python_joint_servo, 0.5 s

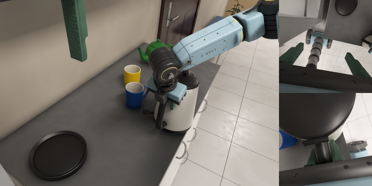R joints 94 75 -122 117 -117 83 -35, 330 -463 145, -5 -38 -92, -99 11 0, 24. L joints 129 5 -99 88 -51 88 -101, 355 -53 479, 0 0 -100, 0 -100 0, 110. Torso joints 462. Camera 184 43 592, 36 -70 -62, -86 -50 6
right.servo_j([1.645, 1.312, -2.138, 2.035, -2.042, 1.442, -0.619])
right.gripper.move(0.024)
left.servo_j([2.253, 0.086, -1.723, 1.534, -0.889, 1.529, -1.761])
left.gripper.move(0.110)
torso.move(0.462)

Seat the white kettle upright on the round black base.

right.servo_j([1.722, 1.347, -2.079, 2.105, -2.003, 1.587, -0.640])
right.gripper.move(0.000)
left.servo_j([2.254, 0.093, -1.722, 1.545, -0.890, 1.526, -1.757])
